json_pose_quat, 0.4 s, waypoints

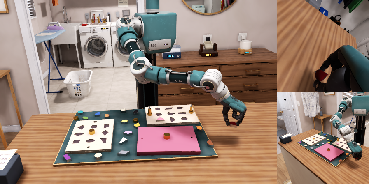R 649 141 958, 0 0 -100, 40 92 0, 13, tips 16 27 124, 16 64 125, 7 45 63, -10 43 56, -22 41 51. Base. Camera 1405 -462 1495, -89 24 -39, 27 96 -4
{"arm": {"position": [0.649, 0.141, 0.958], "rotation": [0.002, -0.205, -0.979, -0.002], "gripper": 0.013, "thumb": [0.016, 0.027, 0.124], "index": [0.016, 0.064, 0.125], "middle": [0.007, 0.045, 0.063], "ring": [-0.010, 0.043, 0.056], "little": [-0.022, 0.041, 0.051]}, "base": [0.000, 0.000, 0.000]}

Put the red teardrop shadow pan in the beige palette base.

{"arm": {"position": [0.556, 0.105, 0.984], "rotation": [0.003, -0.027, -1.000, -0.002], "gripper": 0.000, "thumb": [0.017, 0.036, 0.122], "index": [0.017, 0.056, 0.123], "little": [-0.021, 0.041, 0.051]}}
